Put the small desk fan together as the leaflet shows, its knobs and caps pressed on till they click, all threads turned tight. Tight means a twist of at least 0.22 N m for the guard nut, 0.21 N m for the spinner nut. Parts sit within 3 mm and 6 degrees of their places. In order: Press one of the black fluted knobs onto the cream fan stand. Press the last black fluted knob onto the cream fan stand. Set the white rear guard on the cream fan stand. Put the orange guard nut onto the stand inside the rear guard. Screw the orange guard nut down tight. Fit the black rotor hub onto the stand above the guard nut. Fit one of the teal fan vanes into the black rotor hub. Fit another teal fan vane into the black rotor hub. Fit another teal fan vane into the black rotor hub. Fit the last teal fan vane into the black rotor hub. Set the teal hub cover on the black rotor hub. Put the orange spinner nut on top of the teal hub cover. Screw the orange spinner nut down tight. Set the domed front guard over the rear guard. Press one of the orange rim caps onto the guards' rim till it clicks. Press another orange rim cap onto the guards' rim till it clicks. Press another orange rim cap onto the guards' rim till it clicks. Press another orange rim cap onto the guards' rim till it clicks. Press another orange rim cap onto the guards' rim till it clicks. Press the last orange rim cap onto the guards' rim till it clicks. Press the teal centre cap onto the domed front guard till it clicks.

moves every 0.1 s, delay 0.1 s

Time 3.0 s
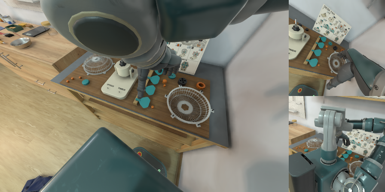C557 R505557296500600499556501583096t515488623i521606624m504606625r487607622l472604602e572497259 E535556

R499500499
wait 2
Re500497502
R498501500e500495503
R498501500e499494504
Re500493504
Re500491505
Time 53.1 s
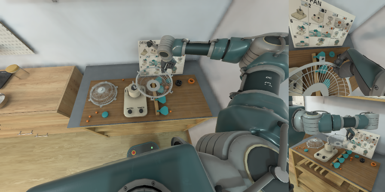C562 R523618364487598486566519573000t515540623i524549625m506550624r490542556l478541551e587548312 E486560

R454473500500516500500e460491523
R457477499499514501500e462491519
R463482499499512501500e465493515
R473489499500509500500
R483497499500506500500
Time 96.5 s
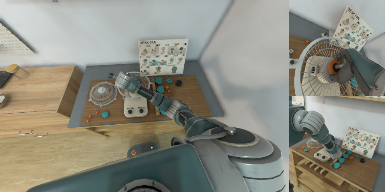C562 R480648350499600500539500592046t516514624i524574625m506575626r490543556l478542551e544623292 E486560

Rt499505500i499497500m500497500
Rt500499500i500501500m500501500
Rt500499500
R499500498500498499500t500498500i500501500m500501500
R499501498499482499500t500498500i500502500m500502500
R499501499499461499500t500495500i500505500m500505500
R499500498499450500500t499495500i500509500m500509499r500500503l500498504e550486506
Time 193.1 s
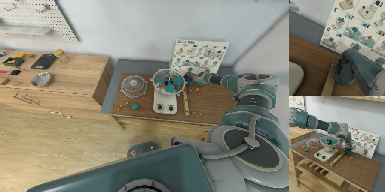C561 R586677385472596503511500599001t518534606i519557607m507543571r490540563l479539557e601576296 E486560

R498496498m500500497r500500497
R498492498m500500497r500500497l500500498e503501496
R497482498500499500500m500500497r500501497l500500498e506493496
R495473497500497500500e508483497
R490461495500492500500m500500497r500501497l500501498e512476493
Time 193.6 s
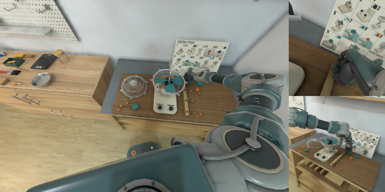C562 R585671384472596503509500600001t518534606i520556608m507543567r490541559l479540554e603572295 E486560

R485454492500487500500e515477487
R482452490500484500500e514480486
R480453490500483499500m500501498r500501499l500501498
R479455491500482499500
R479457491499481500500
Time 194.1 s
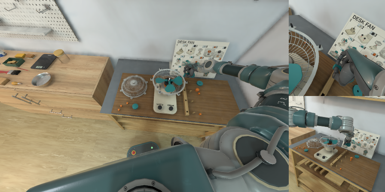C561 R577647380474596496481499598001t518534606i520556608m507544564r490542557l478541551e610560288 E486560

R480459490499481500500m500501499r500501499
R480463490500482500500
R480470491500482500500
R480478491500481500500
R480486491500481500500
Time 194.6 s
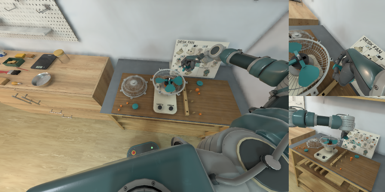C561 R567629376477597487449499586001t518534606i520556608m507545563r490542556l478541551e612558286 E486560

R480491491500482499500
R480494490500482499500
R480495490500482500500
R480497491500482500500e491499514
R480497491500482499500
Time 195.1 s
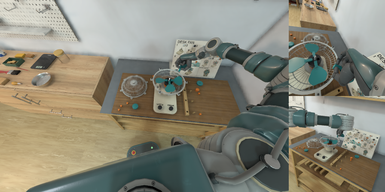C561 R557627371484597481423499564001t518534606i520556608m507545563r490542556l478541551e609558291 E486560

R480497491500482499500
R480497490500482500500
R480497490500482500500
R481498490501482500500
R481499490501482500500
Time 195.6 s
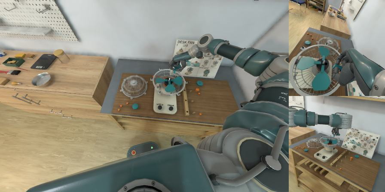C561 R547626365492597478405499531001t518534606i520556608m507545563r490542556l478541551e604559297 E486560

R481500491500483499500
R483504492500486499500
R487509494500489500500
R494512496500494500500
R498513497e495503505
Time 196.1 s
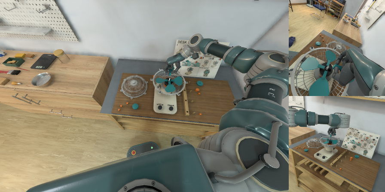C562 R541629363497597477401500512001t518534606i520556608m507545563r490542556l478541551e599561302 E486560

R500509498
R499505499
R498503498
R499502498
R499501499
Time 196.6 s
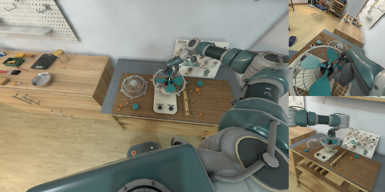C562 R541633362497597477401500512001t518534606i520556608m507545563r490542556l478541551e598561303 E486560

R499501499
hold
hold
hold
Rt502507497
hold
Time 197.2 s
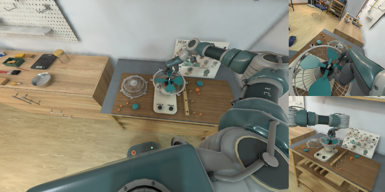C562 R541633363497597477401500512001t518534606i520556608m507545563r490542556l478541551e598561303 E486560

R501500498
hold
hold
R499499499
hold
R499500499500499500500
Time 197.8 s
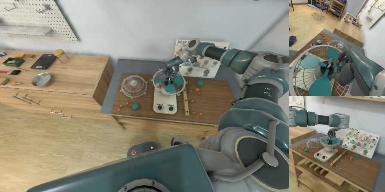C562 R541633363497597477401500512001t519534606i520556608m507545563r490542556l478541551e598562303 E486560

R499500497500498500500
R499501496501497500500
R499501496501496500500
R499502497500496500500
R498503497
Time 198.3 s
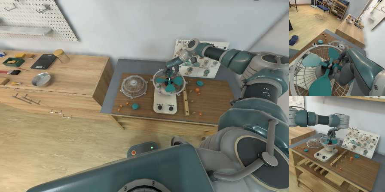C561 R541634362498597477400500506001t519534606i520556608m507545563r490542556l478541551e598562303 E486560

R499504497500499500500
R500503498
hold
hold
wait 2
R499501498500499499500
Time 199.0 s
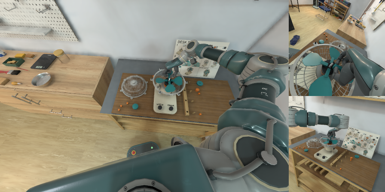C562 R541636361498597477400499505001t519534606i520556608m507545563r490542556l478541551e597563303 E486560

R498504498500498499500
R498505499500498500500
R499504499
hold
R499501498
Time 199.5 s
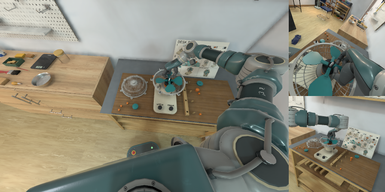C562 R541638361499597477400500503001t519534606i520556608m507545563r490542556l478541551e596564304 E486560

hold
hold
hold
R499502499
R499506499
R499507498
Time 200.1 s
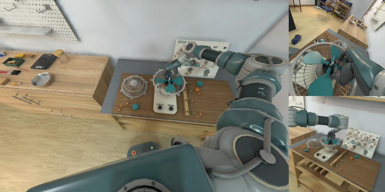C561 R541640361499597477400500503001t519534606i520556608m507545563r490542556l478541551e596565305 E486560

R499505498
hold
hold
R499500499
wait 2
Rt501505498i500494497
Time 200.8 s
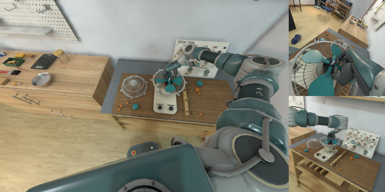C561 R541641362499597477400500503002t519534606i520556608m507545563r490542556l478541551e595565305 E486560

Rt500502499i500498499
R499499499t500499500i500501500
Rt500498500
Rt500498500i500502500
Rt500497500i500503500
R499499498t500497500i500503500
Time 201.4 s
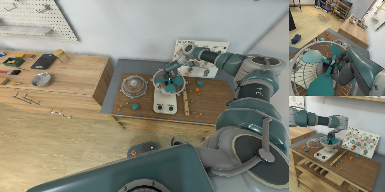C562 R541641362499597477400500503005t519531606i520558608m507545563r490542556l478541551e595565305 E486560

Rt500497500
Rt499500500i500503500m500499503r500499502l500499501
Rt499502500i499502500m500498507r500499504l500499503
Rm500498507
Ri498501500m500499507r500499507l501499506
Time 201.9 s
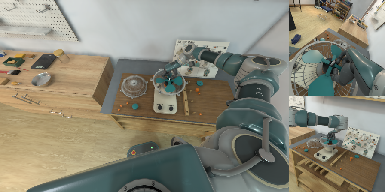C562 R541641361499597477400500503007t518531606i519562608m507543568r490541559l478540553e596565305 E486560

R499498499m500500505r500499505l501500504
R499497499r500499505l500500502
R499496498l500500502
R499493498
R499489498m499501501
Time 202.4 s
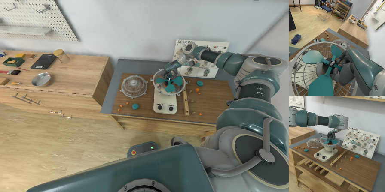C562 R541639361499597477400500503007t518531606i518563608m507543573r490540565l478540558e596565304 E486560

R499486498l500500501
R499484498e501492501
R499482499
R499481499
R499484498l501499501
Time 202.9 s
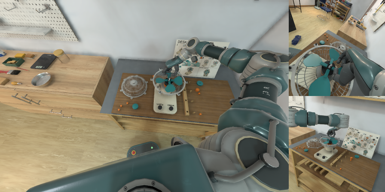C562 R541631361499597477400500503007t518531606i518563608m506544574r490540566l478540559e598561303 E486560

R499488498
R499493499
hold
hold
hold
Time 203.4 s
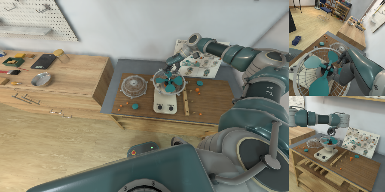C562 R541628361499597477400500503007t518531606i518563608m506544574r490540566l479539560e598560303 E486560

hold
Rt500497504i499504506m500500504
Rt500486514i500517515m499504522
Rt501469518i502531517m499526544
Rt500466513i507536509m499552545
Rt499471504i503523502m501553529
Rt497484499i504509500m501539509
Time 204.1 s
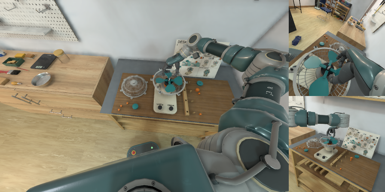C562 R541628361499597477400500503074t518499625i521599626m505578623r490540566l479539560e598560303 E486560

Ri502503499m501519500
hold
R500498498500501500500t499502501i501496501m500498500
R504495499501504500500t499508501i500489501m500490500
R510491501501508500500t499514501i500485501m500488500
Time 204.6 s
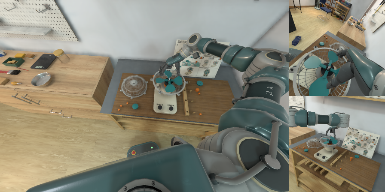C562 R542627361499597477400500504096t515489624i524602625m506604625r490540566l479539560e599559302 E486560

R517493502501513500500t500513501i500489500m500489500
R522497503502516500500t500509500i500497500m500495500
R525501503502518499500i500498500m500495500
R525501504502519499500t500501498
R524501504502519499500t500504501i500493500m500492500l500500499
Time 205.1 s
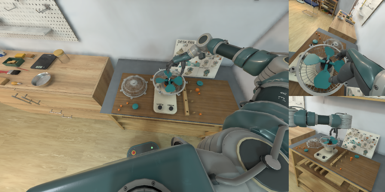C561 R553626364493598481406500534070t515504624i524589626m506590625r490540566l479539560e607558293 E486560

R524501504503519499500t500501500i500499500m501499500l500501500
R524502504503519499500t500511500i500496500m500495499r500500499l500500499
R524502503502519499500t500499499i500503500m500503500r500500501l500500501
R525502503502519499500m500502500
R524502504502518499500r500500501
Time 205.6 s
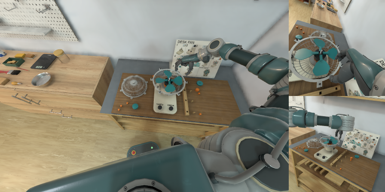C561 R565627368489599487422500562061t515510625i524586626m506586625r490540566l479539560e613558284 E486560

R524503504501518498500
R524505504501519498500
R524510503502519498500
R524514503502519498500
R524517504501519498500e502499498
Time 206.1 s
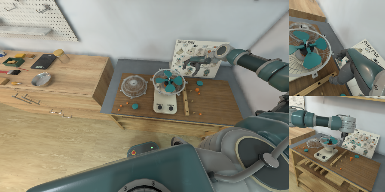C561 R579631371489599493448500585067t515506624i524588626m506588625r490540566l479539560e616557278 E486560

R524519504501518498500e500499501
R523519505501518497500
R523520504501519497500
R523520503501519498500
R523519504501519498500
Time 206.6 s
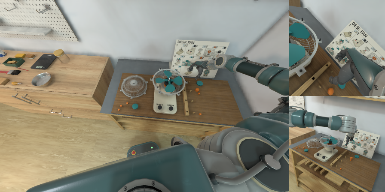C561 R592642374491600498481500598068t515506624i524588626m506588625r490540566l479539560e616558279 E486560

R524520504501519497500
R523520504501519497500
R523520504500519498500
R523519504500519498500
R523519504500519498500
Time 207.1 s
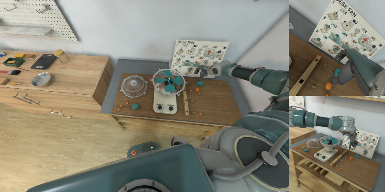C561 R606654378494600501516500599068t515506624i524588626m506588625r490540566l479539560e613561284 E486560

R523519504500519498500
R523519505500519497500e486510520
R522519505500518497500
R519515505500516498500
R516513502499513498500
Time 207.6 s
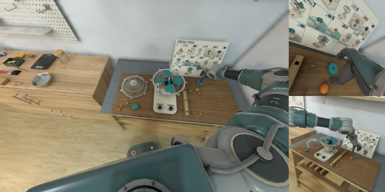C561 R619665381499600501548500588068t515506624i524588626m506588625r490540566l479539560e606566292 E486560

R511508501500510499500
R506505500500507499500
R503502499
hold
hold
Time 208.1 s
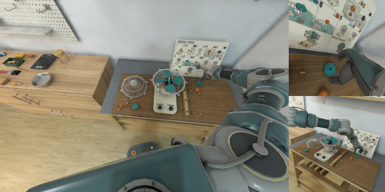C561 R624669382500600500559500581068t515506624i524588626m506588625r490540566l479539560e603569295 E486560

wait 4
R498498498
hold
hold
hold
R498508497
R497516497
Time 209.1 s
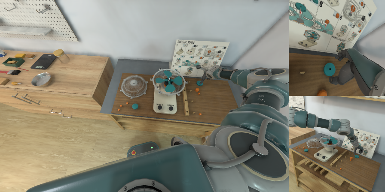C561 R623672382500600500559500581068t515506624i524588626m506588625r490540566l479539560e603570296 E486560

R496520498
R497518498
R498514498
R499508497
R498503498
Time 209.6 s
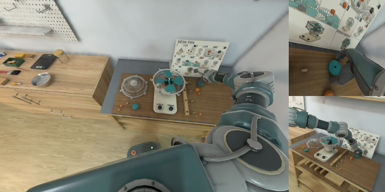C562 R623679382500600500559500581068t515505624i524588626m506588625r490540566l479539560e598577299 E486560

hold
hold
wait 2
R498500497t500506500i500496500m500495500
R498499497
R499499497
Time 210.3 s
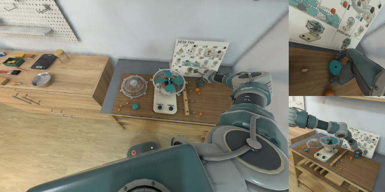C561 R623679382500600500559500581066t515506624i524587626m506587625r490540566l479539560e598577299 E486560

R499499497t500506500i500496500m500495500
Ri500496500m500495500
Rt500505500i500496500m500495500
Rt500505500i500495500m500495500
Rt500505500m500495500
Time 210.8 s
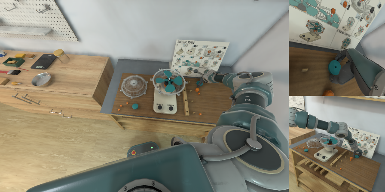C561 R623679382500600500559500581055t515511624i524582626m506579625r490540566l479539560e598577299 E486560

Rt500505500i500495500m500495500
Rt500505500i500495500m500495500
Rt500501500i500495500m500501500
Ri500494500m500501500
Ri500494500
Ri500494500
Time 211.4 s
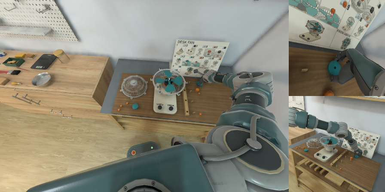C561 R623679382500600500559500581049t515512624i524575626m506576626r490540566l479539560e598577299 E486560

R498497497i500496500
R497493497t500508500i499495499m500496499r500500499l500500499
R495484496t501515498i499494498m500493498r500500497l500500497
R490475495t502521497i499491497m500491497l501500497
R480467491t502519497i499491498m500493498r500500497e517475488
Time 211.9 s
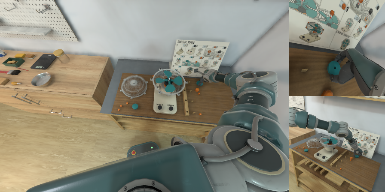C562 R621673381500600500559500581045t515514624i524573625m506574625r490540564l479539558e602572296 E486560

R470462489500499500500t501519497i499489498m500492498r500500497l501501497
R464461487
R461462487499499501500r500500497
R461463487499499501500r500500497l500500498
R461463488
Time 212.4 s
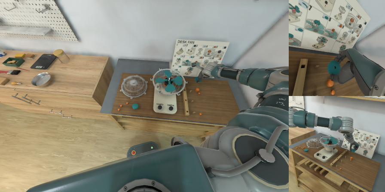C561 R606654376500600500558499582044t515514624i524573625m506574625r491540561l479540555e611560286 E486560

R461463488499499500500t502518497r500501497l500500498
R460464488499498501500
R458465487
R457468486500499500500r499501499l500501499e501491501
R454472486500499500500
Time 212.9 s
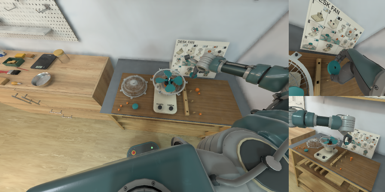C561 R585635370500600501556500583044t515514624i524573625m506574625r491541557l479540553e614556282 E486560

R452475486499498500500
R450480485r500501499l500501499
R449484485499498500500
R449487485
R451488485500499501500
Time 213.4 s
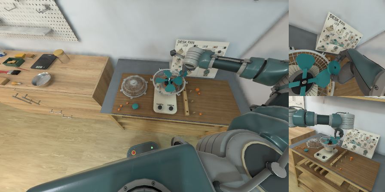C561 R560624362500600500554500584044t515514624i524573625m506574625r490542556l478542551e609555291 E486560

R457492486500499500500e485497522
R465496489500499500500e485497519
R478502493e491499512
R490507495
R497508497
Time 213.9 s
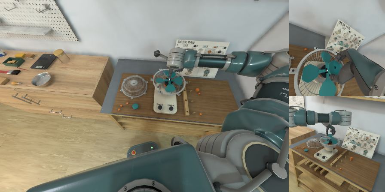C561 R543622357500600500553500585044t515514624i524573625m506574625r490542556l478542551e603554299 E486560

R499506499
R499503499
R499502499
hold
R499501499t503519497i498489498r500501500
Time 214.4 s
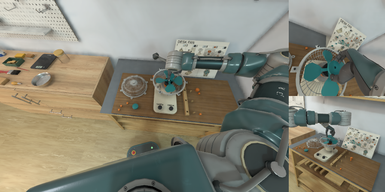C561 R542625357500600500553500585044t515514624i524573625m506574625r490542556l478542551e602555300 E486560

hold
hold
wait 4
R500500499
hold
Rt500519497
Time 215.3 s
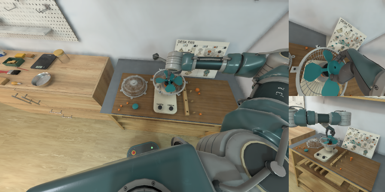C561 R542626357500600500553500585044t516514624i524573626m506574625r490543556l478542551e602555300 E486560

hold
hold
R500502499
R501505499
R501505499
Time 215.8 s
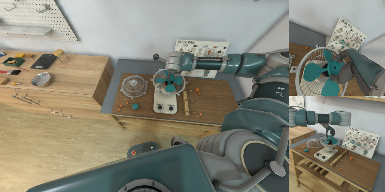C561 R543627357500600500553500585044t515514624i524573626m506574625r490543556l478542551e602556300 E486560

hold
R500499499
hold
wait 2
R499503499
R499507499
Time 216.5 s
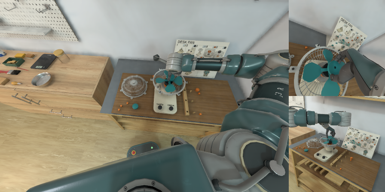C561 R543628357500600500553500585044t515514624i524573626m506574625r490543556l478542551e602556300 E486560

hold
hold
R498500498
hold
hold
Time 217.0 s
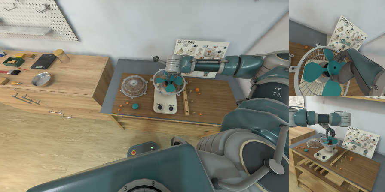C561 R543629357500600500553500585044t515514624i524573626m506574625r490543556l478542551e602557300 E486560

hold
R500505499
R500510499
R499511499
R499509499
R499506498
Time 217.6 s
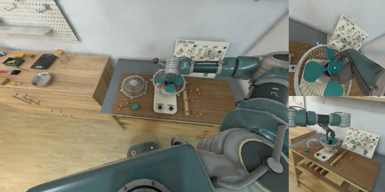C561 R543633357500600500553500585044t515514624i524573626m506574625r490543556l478542551e601558301 E486560

hold
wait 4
R500501499
R500501499500502500500
R500501498500504500500
R500501498500506500500
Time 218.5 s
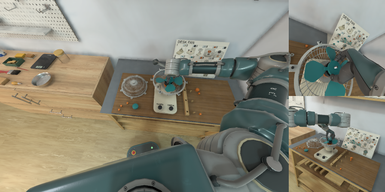C561 R543634357500600501554500584044t515514624i524573626m506574625r490543556l478542551e601559301 E486560

R499501498500506500500
R499501498
hold
hold
R499500498t501509499i499495499m500496499
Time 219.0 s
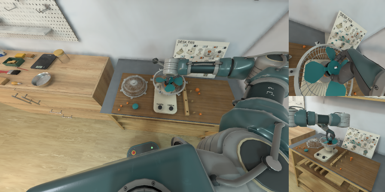C561 R543634357500600501559500581045t514514624i524573626m506574625r490543556l478542551e600559302 E486560

R499499498t499500500i500499500m500499500
Rt500499500i500501500m500501500
R499499499t500499500i500502500m500502500
R499497499t500499500i500503500m500503500
R499494499t500498500i500503500m500503500
R499490499t501493500i500510500m500509500r500499502l500498502e500493500
